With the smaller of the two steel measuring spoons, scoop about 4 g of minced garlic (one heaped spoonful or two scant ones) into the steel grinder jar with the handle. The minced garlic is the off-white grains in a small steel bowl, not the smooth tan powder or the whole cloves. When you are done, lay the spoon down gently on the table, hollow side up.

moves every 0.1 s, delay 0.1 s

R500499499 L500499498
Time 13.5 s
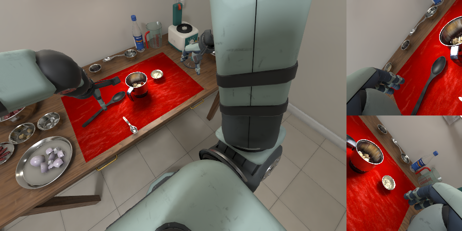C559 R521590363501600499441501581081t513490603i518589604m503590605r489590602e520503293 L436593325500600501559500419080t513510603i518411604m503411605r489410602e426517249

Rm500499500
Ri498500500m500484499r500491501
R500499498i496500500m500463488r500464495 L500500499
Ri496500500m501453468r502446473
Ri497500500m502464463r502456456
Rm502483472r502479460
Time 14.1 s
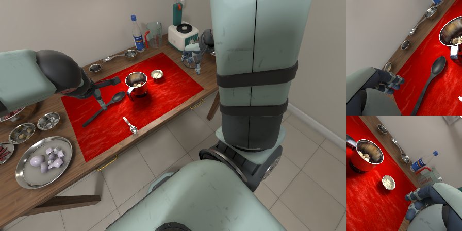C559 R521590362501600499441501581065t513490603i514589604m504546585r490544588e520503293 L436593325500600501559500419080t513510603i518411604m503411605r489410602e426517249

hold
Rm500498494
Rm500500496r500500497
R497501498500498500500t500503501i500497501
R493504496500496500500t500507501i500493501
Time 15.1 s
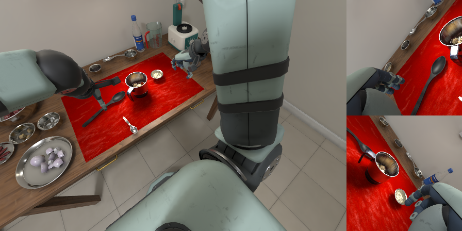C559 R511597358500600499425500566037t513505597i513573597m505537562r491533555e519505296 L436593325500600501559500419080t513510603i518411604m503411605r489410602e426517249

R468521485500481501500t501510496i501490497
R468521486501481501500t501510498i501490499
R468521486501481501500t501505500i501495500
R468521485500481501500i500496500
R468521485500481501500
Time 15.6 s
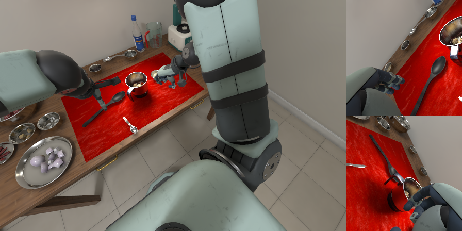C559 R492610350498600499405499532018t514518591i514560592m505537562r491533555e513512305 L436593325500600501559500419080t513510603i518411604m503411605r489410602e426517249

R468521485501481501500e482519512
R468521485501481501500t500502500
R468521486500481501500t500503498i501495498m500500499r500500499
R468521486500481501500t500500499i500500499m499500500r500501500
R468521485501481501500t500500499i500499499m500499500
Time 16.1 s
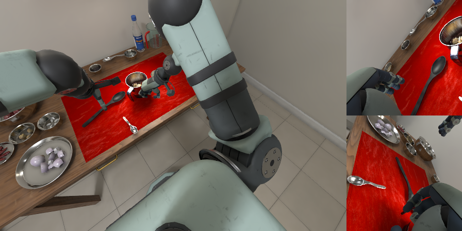C559 R476621344497600498400497501014t514520590i514556591m505537562r491534555e506520309 L436593325500600501559500419080t513510603i518411604m503411605r489410602e426517249

R468521485501481501500t500500501i500503501m500500501r500500501
R468521486501482501500
R468521486500482500500i500501501
R469521485500481500500
R469521485501481501500e491526510
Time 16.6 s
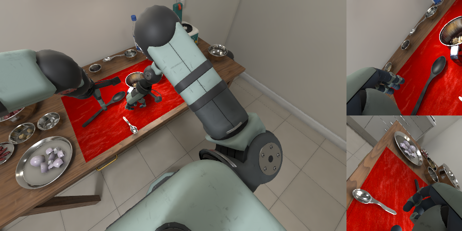C559 R459633336497600497406496466015t514520591i514559592m505537563r491534556e497532313 L436593325500600501559500419080t513510603i518411604m503411605r489410602e426517249

R469520486501482501500
R471519488500483501500
R477516489500486501500
R485510492501491501500
R492504495501495501500
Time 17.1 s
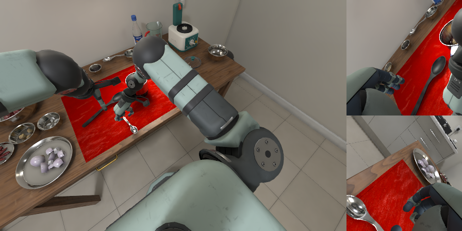C560 R444643330496600497421495440015t514520591i514558592m505537563r491534556e492547317 L436593325500600501559500419080t513510603i518411604m503411605r489410602e427517248

hold
hold
hold
hold
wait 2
R501499499
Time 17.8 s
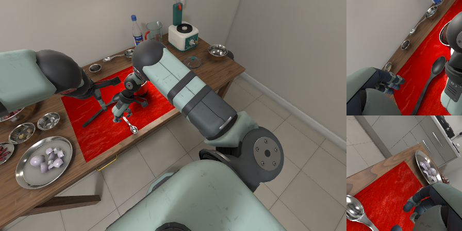C559 R443644330496600497422495437015t514520591i514558592m505537563r491534556e491549317 L436593325500600501559500419080t513510603i518411604m503411605r489410602e426517248

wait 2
R499504502500502500500
R497510505500503500500
R493518510500505500500
R491524513500506500500
R493525511500506500500
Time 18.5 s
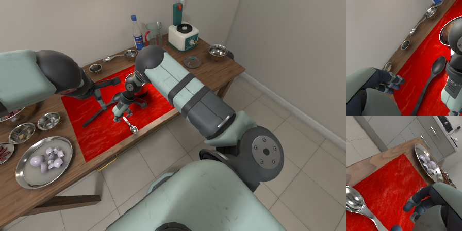C559 R441650333496600497419495442015t514520591i514558592m505537563r491534556e491553319 L436593325500600501559500419080t513510603i518411604m503411605r489410602e426517249

R496522507500504500500
R498517503
R500514500
R500510499
R500506499
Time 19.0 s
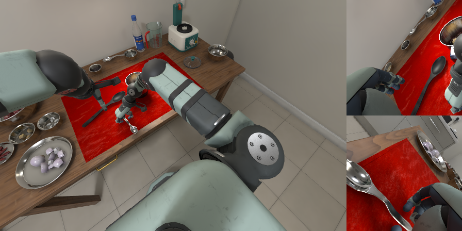C560 R439660336496600497416495445015t514520591i514558592m505537563r491534556e493565322 L436593325500600501559500419080t513510603i518411604m503411605r489410602e427517248

R501504499500501500500
hold
hold
hold
R501501498t500501501i500498500
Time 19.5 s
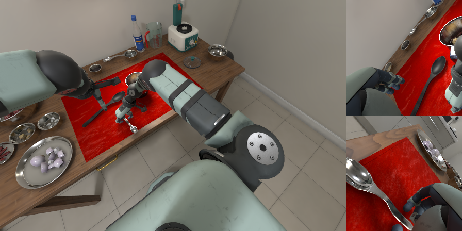C559 R438660336496600497416495446014t514521590i514558592m505537563r491534556e492565323 L436593325500600501559500419080t513510603i518411604m503411605r489410602e426517249

R501499498t500504501i500495500
L500499499
Ri501495500
R500499498t501503500i501495500
Ri501495500
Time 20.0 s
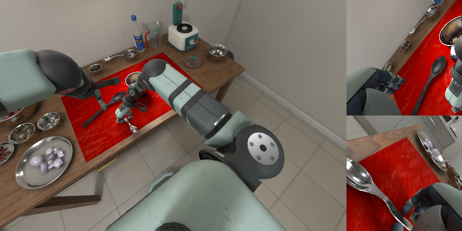C559 R439660336496600497416495446008t514524590i515553592m505537563r491534556e493565322 L436593325500600501559500419080t513510603i518411604m503411605r489410602e426517248

Rt500502500i500495500
Rt500503500i500495500
Rt500503500i501495500
Rt500499500i500499499
Rt500502499i500496498m500500499r500500499
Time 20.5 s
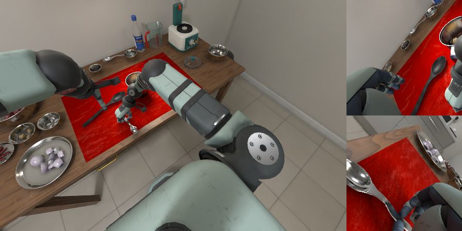C559 R439660336496600497416495446003t515527591i516547593m505537563r491534556e492565322 L436593325500600501559500419080t513510603i518411604m503411605r489410602e426517248

Rt501504498i501495497m500500497r500500497
hold
Rm500500497
Rm500500497r500500498
Rr500500498
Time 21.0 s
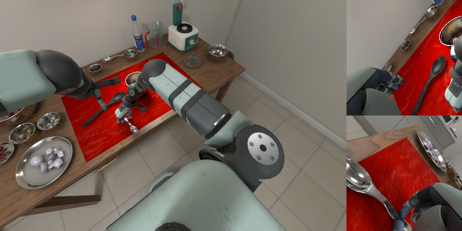C559 R439660336496600497416495446002t515527590i516546592m505537559r491534553e492565322 L436593325500600501559500419080t513510603i518411604m503411605r489410602e426517248

Ri500495498m500500497r500500498
hold
Rr500501498
hold
hold
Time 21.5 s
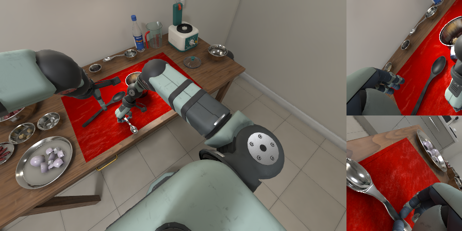C559 R439660336496600497416495446002t515527590i516546592m505537556r491534550e493565322 L436593325500600501559500419080t513510603i518411604m503411605r489410602e426517248

R501498499
R501497499
R501495499
R501493499
R500491499t500505498i501495497m500501499
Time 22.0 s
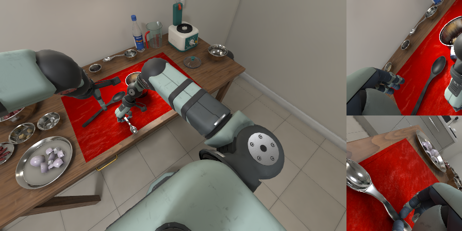C560 R439659336496600497416495446002t515527590i516545592m505537556r491535550e493564322 L436593325500600501559500419080t513510603i518411604m503411605r489410602e427517248

R500491498t500506498m500501498r500501499
R500494498
hold
R501499499t500506497m500500499r500501498
hold
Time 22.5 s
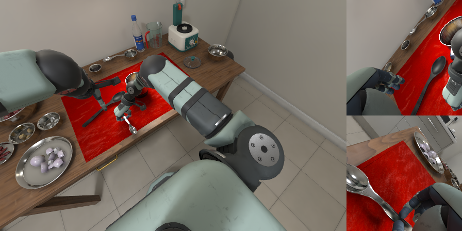C559 R439656336496600497416495446002t514527591i516545591m505538554r491536549e492561322 L436593325500600501559500419080t513510603i518411604m503411605r489410602e426517248

hold
hold
hold
hold
R500495499499500499500
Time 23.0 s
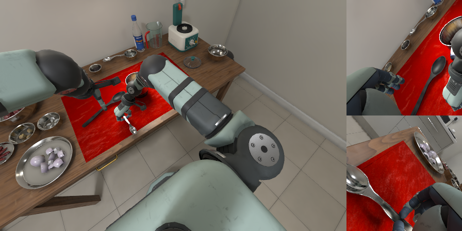C559 R439656336496600497416495446002t514527591i516545591m505538553r491537547e492561322 L436593325500600501559500419080t513510603i518411604m503411605r489410602e427517248

R500490500497500497500
R499483500493500494500
R499477500491500492500
R500471501490500491500
R501465502490501491500
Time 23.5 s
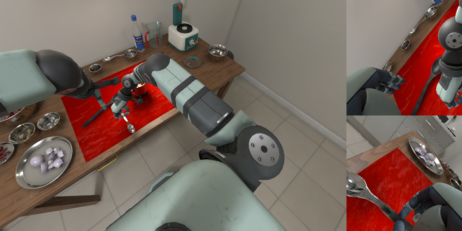C559 R438648336505599486416497446002t514527591i516545591m505538553r491537547e495561324 L436593325500600501559500419080t513510603i518411604m503411605r489410602e427517248

R503460503493502493500
R504455504497503496500
R504450504499504499500
R505447504500504500500
R505447505501504500500
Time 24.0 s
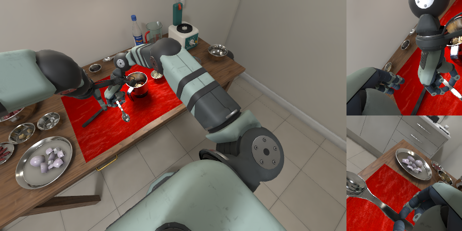C560 R440625339512597477413500451002t514527591i516545591m505538553r491537547e500553326 L436593324500600501559500419080t513510603i518411604m503411605r489410602e427517248

R505448506501504500500
R507453508501506500500
R508460512502509500500
R511473518503512500500
R514484524503514500500
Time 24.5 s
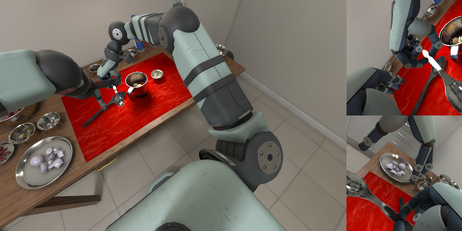C560 R443600346509597479406502465002t514527591i516545591m505538553r491537547e509534324 L436593324500600501559500419080t513510603i518411604m503411605r489410602e426517248

R516491528504516500500t502506497i501497499m500500499
R516495529505518500500
R516495529505518500500
R516495529505518500500
R516495529505518500500
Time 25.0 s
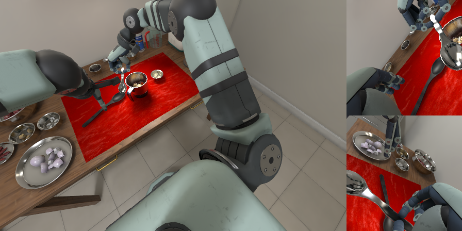C560 R451597361504599484400503493002t515527591i516545592m505538553r491537547e513528322 L436593324500600501559500419080t513510603i518411604m503411605r489410602e426517248

R516496529505518500500
R516496530505518500500
R516496529505518500500
R515495529505518500500
R515495529505518500500
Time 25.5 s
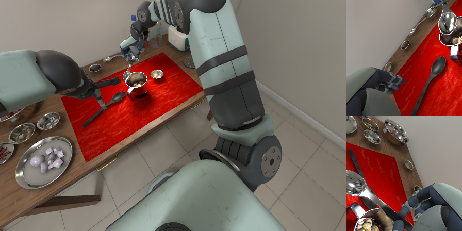C560 R459595378501600493404503527002t515527591i516545592m505538553r491537547e516524320 L436593325500600501559500419080t513510603i518411604m503411605r489410602e426517248

R516495529505518500500
R515495529505518500500
R515495529505518500500
R515495529505518500500
R515495529505518500500
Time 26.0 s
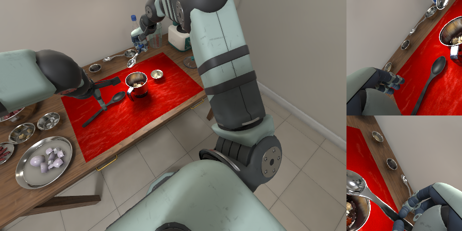C560 R468593395500600501418499557002t515527591i516545592m505538553r491537547e517523320 L436593325500600501559500419080t513510603i518411604m503411605r489410602e426517248

R515497529505518500500
R514503526505517500500
R512511524504515500500
R510524520504512500500
R508536516503510500500
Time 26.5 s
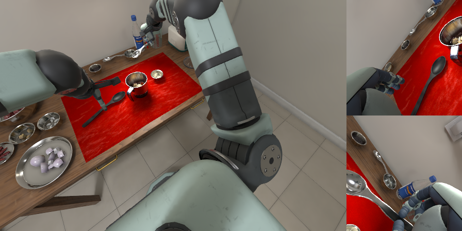C559 R476598411502600510441493580002t515527591i516545592m505538553r491537547e514529323 L436593325500600501559500419080t513510603i518411604m503411605r489410602e426517248

R506542512502508500500
R505541509502506500500
R504531506502505500500
R503519503
R501507500501501500500
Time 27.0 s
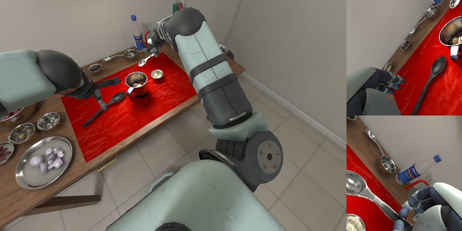C560 R478615416503599512450491586002t515527591i516545592m505538553r491537547e511538327 L436593324500600501559500419080t513510603i518411604m503411605r489410602e426517248

hold
hold
R500499498
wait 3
R499498497
hold
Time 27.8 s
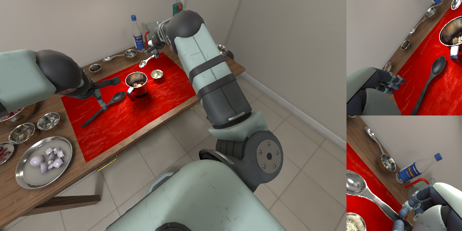C560 R479617416503599512450491586002t515527591i516545592m505538553r491537547e511540328 L436593324500600501559500419080t513510603i518411604m503411605r489410602e426517248

hold
hold
R505504503503499497500
R511509508505498494500
R515513511507498492500
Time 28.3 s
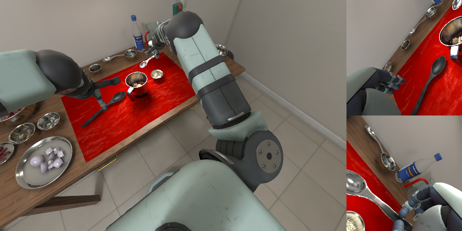C560 R480618417506599515449490585002t515527591i516545592m505538553r491537547e511540328 L436593324500600501559500419080t513510603i518411604m503411605r489410602e426517248

R516514513509498490500
R517515513510497489500
R517516513509496489500
R517517513509497489500
R516517512509497489500
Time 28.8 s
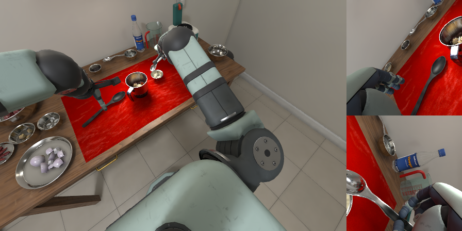C560 R489626426523592531442488580002t515527591i516545592m505538553r491537547e508548330 L436593324500600501559500419080t513510603i518411604m503411605r489410602e426517248

R513516509510497489500
R511514506511498489500
R504508499512501489500
R498502491513504488500
R493499487514505488500
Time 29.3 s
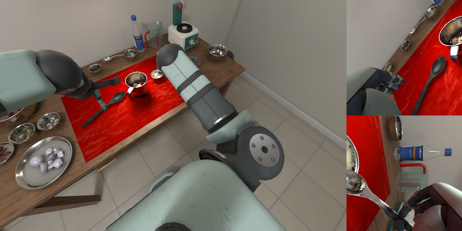C560 R495633429540578548437485576002t515527591i516545592m505538553r491537547e503559329 L436593324500600501559500419080t513510603i518411604m503411605r489410602e426517248

R493500487514505488500
R495504490510503492500t502507496i500497499
R498506494505502496500
R500508497
R500509498499500500500
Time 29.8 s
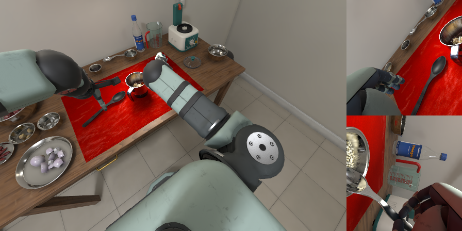C560 R493635426553562557439481577002t515528590i516546593m505538553r491537547e493566323 L437593325500600501559500419080t513510603i518411604m503411605r489410602e427517248

R502509502494499504500
R503508505490498508500
R505508506488498510500
R504509505487498510500t501505498i500495497
R504510503488499510500
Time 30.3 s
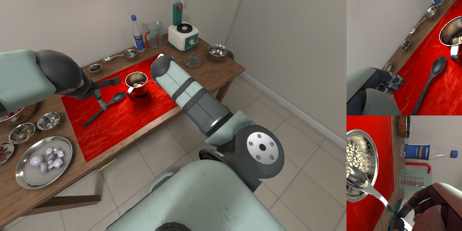C560 R494641428544576548440486578001t515528590i516546593m505538553r491537547e498566327 L436593325500600501559500419080t513510603i518411604m503411605r489410602e426517248

R503509500489501510500
R501508498490503509500
R501505496491505508500
R501504495491506508500
R501503495492507508500
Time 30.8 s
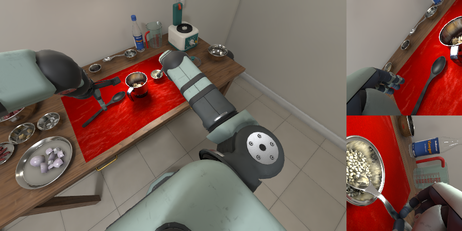C560 R494646427532590530446492584002t515528590i515546593m505538552r491537547e507566333 L436593324500600501559500419080t513510603i518411604m503411605r489410602e426517248

R501502495493506509500
R502501495493505510500
R503500497492505510500
R503501497492505510500
R503502498493504511500
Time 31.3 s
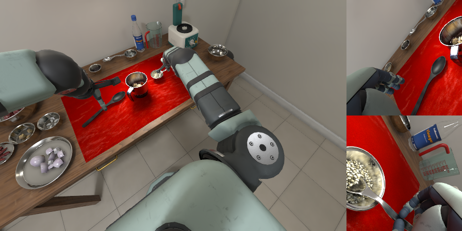C560 R495648425518597513456496590002t515528590i515546593m505538552r491537547e513566336 L436593324500600501559500419080t513510603i518411604m503411605r489410602e426517248

R503501498493504511500
R503501498493504512500
R503501497493504512500
R503501497493503511500t500505498i501494496
R503500498493503511500
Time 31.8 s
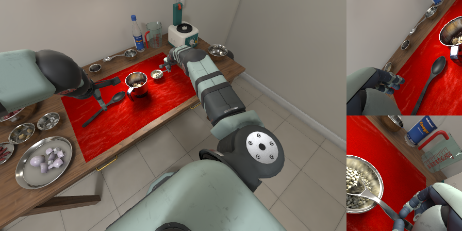C560 R495649424498600499464500593002t515528590i515546593m505538552r491537547e523569339 L436593324500600501559500419080t513510603i518411604m503411605r489410602e426517248

R504501497494504511500
R503501497494504512500
R502501496494504512500
R503501497494504511500
R503500496493504512500
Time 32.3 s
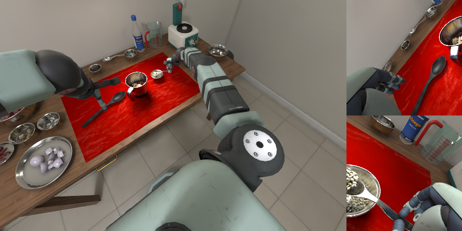C560 R496651424477597489471504595002t515528590i515546592m505538552r491537547e531576341 L436593324500600501559500419080t513510603i518411604m503411605r489410602e426517248

R505500496493504513500
R506499496493504514500
R506498495494505514500
R506495495495504513500e510501501
R505493495496503510500e512492502
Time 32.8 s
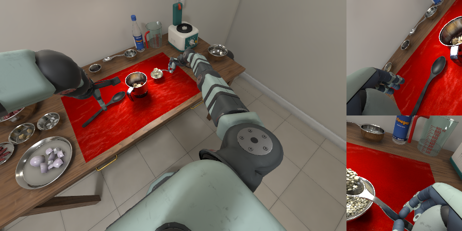C560 R498651423453586480477510597002t515528590i515546592m505538552r491537547e538589339 L436593324500600501559500419080t513510603i518411604m503411605r489410602e426517248

R504493495497503507500
R504494496498503505500
R502496496499502503500
hold
hold
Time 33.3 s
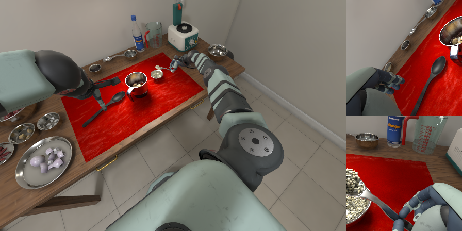C560 R499649423443580479480511597002t515528590i515546592m505538552r491537547e543585340 L436593324500600501559500419080t513510603i518411604m503411605r489410602e426517248

R500498496
hold
hold
hold
hold
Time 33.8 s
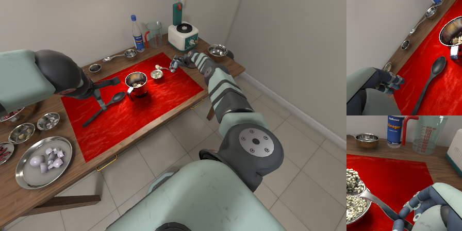C560 R499649422443580479480511597002t515528590i515546592m505538552r491537547e544584341 L436593324500600501559500419080t513510603i518411604m503411605r489410602e426517248

hold
R500497496
hold
hold
hold
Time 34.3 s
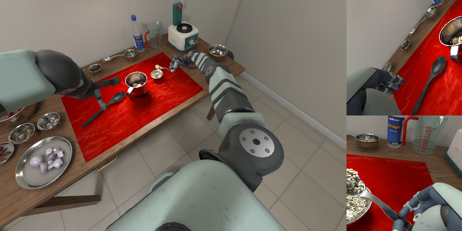C560 R499648422443580479480511597002t515528590i515546592m505538552r491537547e544583341 L436593324500600501559500419080t513510603i518411604m503411605r489410602e426517248

R499491497t500504498
R498482496
R497471494
R497462493500499499500
R496457492
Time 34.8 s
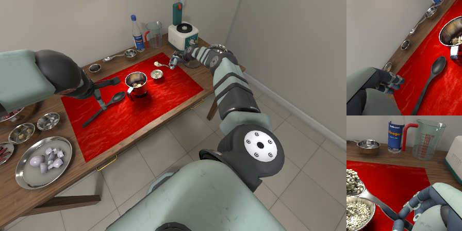C560 R498640421443580479480511597002t515527590i516546592m505538552r491537547e547574342 L436593324500600501559500419080t513510603i518411604m503411605r489410602e426517248

R494459490
R487467485500499498500
R480475479500499496500
R474482473500498495500
R471486470499498495500
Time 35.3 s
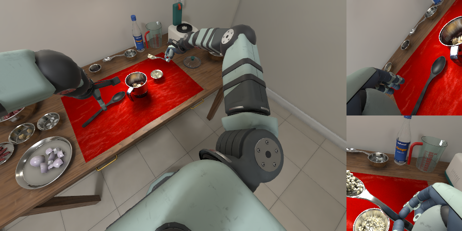C560 R492623414447582479479512597002t515527590i516546592m505538552r491537547e549552340 L436593324500600501559500419080t513510603i518411604m503411605r489410602e426517248

R470488469499498495500
R471489470500498495500
R474495473500498495500
R477502478501498496500
R483506487504495496500
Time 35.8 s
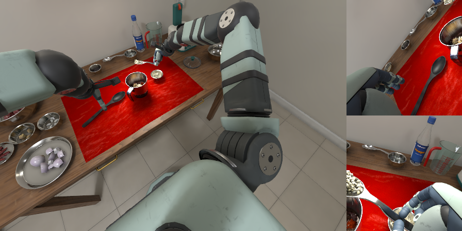C560 R477619400456587476477515596002t515527590i516546592m505538552r491537547e542539336 L436593324500600501559500419080t513510603i518411604m503411605r489410602e426517248

R490506497507492496500
R494501503510489496500
R494495506512488495500
R494492506513487495500
R493492505513486495500
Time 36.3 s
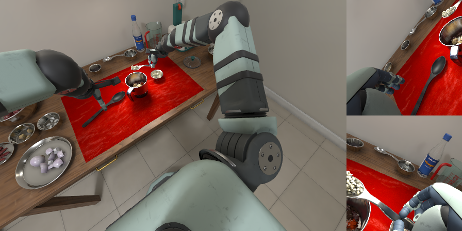C560 R473620400467593484461502592002t515527590i516546592m505538552r491537547e536538335 L436593324500600500559500419080t513510603i518411604m503411605r489410602e426517248

R493492505513487495500
R492492504513487495500
R492491503513487496500
R492492502513487496500t499505499i501494496
R491491501513487495500
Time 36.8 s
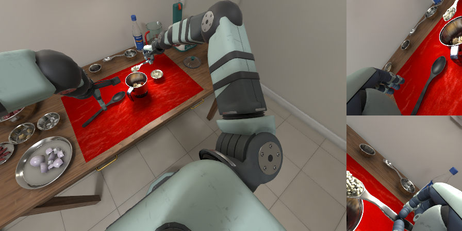C560 R469617404477597500439486578002t515527590i516546592m505538552r491537547e532538334 L436593324500600501559500419080t513510603i518411604m503411605r489410602e426517248

R491491500513487495500
R491491499514488495500
R492491497514489495500t501504498i500497500
R493491495515489496500
R493491494516490496500t501504498
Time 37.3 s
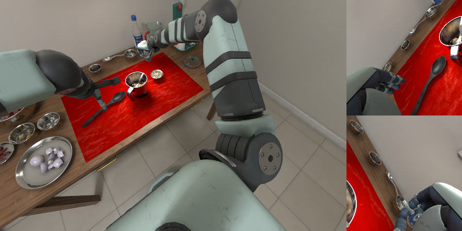C560 R464612405484597520421475556000t514531590i516541590m505538552r491537547e528536332 L436593324500600501559500419080t513510603i518411604m503411605r489410602e426517248

R493491493516491496500t501505499i501497499
R492492492516491495500
R495495494510493497500
R498497497504497499500t501502499i500499499
Ri499499499m500500502r500499501
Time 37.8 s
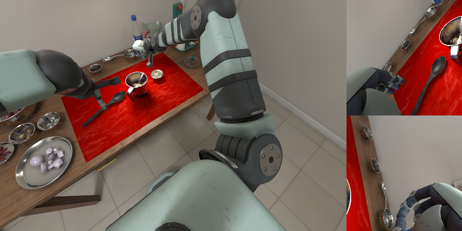C559 R461609404486590540412470537000t514533590i518541591m505538552r491537547e525532330 L436593325500600501559500419080t513510603i518411604m503411605r489410602e426517248

Rm500500503r500499502
Rm500499503r500499503
Rt500502499i500499499m500499503
Ri500499500r500499502
hold
